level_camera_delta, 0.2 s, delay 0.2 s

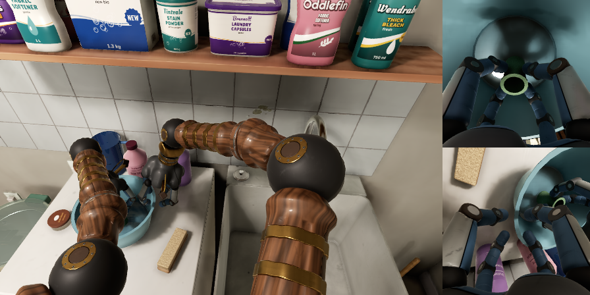R -216 698 543, -34 94 -4, -73 -24 64, 46, tips 0 -33 179, 33 0 179, 0 32 179, -32 0 179. L -363 770 528, 5 100 -2, 94 -4 34, 44, tips 0 29 179, 34 0 179, 0 -35 179, -30 0 179. Camera 1740, 1 66 75, 100 -1 0

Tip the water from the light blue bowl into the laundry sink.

R477558500500500500501t500500500i501500499m500501499r499500499 L499488501494496484484t500491496i488500494m500512495r511500495
